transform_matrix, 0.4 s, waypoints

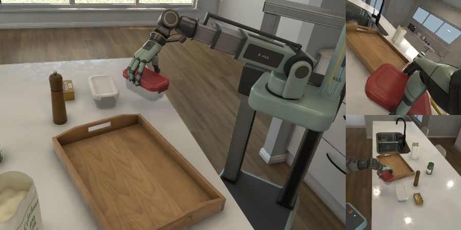R 472 -438 162, 12 -2 -99, 98 -14 12, 96, tips 18 -24 117, 22 92 127, 3 90 125, -13 89 122. Camera 1397 143 722, -76 -37 -54, -49 87 10
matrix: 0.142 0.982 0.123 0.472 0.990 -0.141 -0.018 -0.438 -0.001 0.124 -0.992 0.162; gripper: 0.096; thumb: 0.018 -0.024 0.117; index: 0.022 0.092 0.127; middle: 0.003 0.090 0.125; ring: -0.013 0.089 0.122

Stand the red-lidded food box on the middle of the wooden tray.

matrix: 0.257 0.959 0.120 0.624 0.966 -0.255 -0.031 -0.359 0.001 0.124 -0.992 0.155; gripper: 0.084; thumb: 0.015 -0.021 0.118; index: 0.022 0.091 0.128; middle: 0.004 0.084 0.125; ring: -0.013 0.082 0.122
